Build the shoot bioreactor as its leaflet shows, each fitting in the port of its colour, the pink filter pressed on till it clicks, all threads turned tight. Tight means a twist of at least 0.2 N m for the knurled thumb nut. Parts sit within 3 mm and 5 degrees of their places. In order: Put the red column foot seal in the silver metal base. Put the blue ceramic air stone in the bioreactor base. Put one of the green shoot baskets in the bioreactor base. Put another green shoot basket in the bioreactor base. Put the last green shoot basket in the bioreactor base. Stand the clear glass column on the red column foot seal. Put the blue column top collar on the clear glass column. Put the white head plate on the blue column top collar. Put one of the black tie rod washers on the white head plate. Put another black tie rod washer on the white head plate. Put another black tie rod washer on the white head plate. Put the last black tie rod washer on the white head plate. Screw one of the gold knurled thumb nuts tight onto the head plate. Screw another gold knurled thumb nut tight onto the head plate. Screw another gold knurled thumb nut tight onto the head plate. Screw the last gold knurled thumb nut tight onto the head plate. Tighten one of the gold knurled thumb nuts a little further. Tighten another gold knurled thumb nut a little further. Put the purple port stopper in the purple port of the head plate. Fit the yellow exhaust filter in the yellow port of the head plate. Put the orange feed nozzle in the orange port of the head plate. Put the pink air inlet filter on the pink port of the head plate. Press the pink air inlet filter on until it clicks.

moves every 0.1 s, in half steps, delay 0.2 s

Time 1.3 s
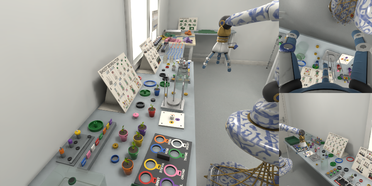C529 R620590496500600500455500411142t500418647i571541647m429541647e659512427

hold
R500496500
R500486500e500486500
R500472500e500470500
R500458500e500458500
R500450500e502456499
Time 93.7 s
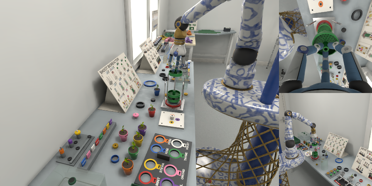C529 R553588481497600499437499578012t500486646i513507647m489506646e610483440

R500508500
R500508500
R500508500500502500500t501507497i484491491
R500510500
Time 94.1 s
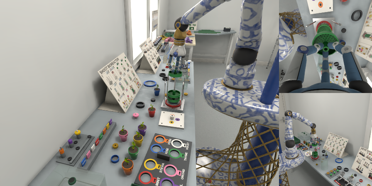C529 R553589481497600499437499578012t500486646i513507647m489506646e609483440

hold
R498504501
hold
hold
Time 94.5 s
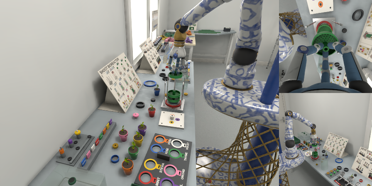C529 R553591481497600499438499578012t500486646i513507647m489506646e608484440

Ri483490489m511498495
R500514500t501509496i481489488m514497494
R500542500t501511495i480488487m515496493
R497566499t501508496i482490488m513497494
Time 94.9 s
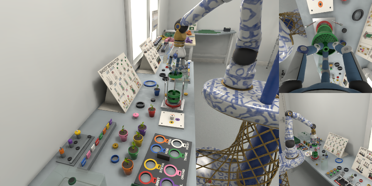C529 R553592481497600499438499578012t500486646i513507647m489506646e607484440

R497576499t501507497i485492491m511499496
R497576499t501509496i484491490m512498494
R497572499t501511495i481489488m514497493e446530502
R498558501t501511494i480489487m516497492e454526502
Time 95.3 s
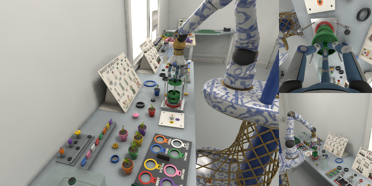C529 R553604481497600499438499578012t500485646i512507646m488506646e600487439

R498542501t501511495i481489488m515497493e468518504
R499524498t501511494i482490488e482510505
R499510498498500501500e493506504
hold
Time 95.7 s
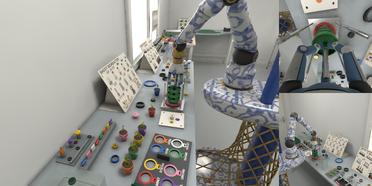C529 R553615481497600499438499578011t500486646i512506646m489506646e589493440

hold
hold
R500500500
hold
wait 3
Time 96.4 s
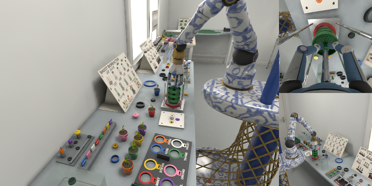C529 R553615481497600498438499578011t500486645i513507646m489506646e590493440

hold
Rt501510495m515497493
hold
Rt501507497i486492492m510498495
Rt500502499i496498498m503499499
Rt500499500i501500500m499500500
R500500500t500499500i501501500m499501500
Rt500498500i501501500m498501500
Rt500498500i502501500m498502500
Rt500493500i506503500m493505500
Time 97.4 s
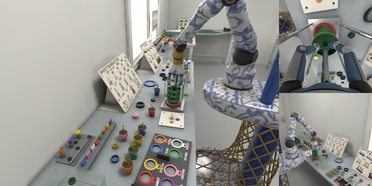C529 R553615481497600498438499578016t500484646i515508647m487507646e590493440

Rt500491500i507505500m491506500
Ri506504500
hold
Rt500499501
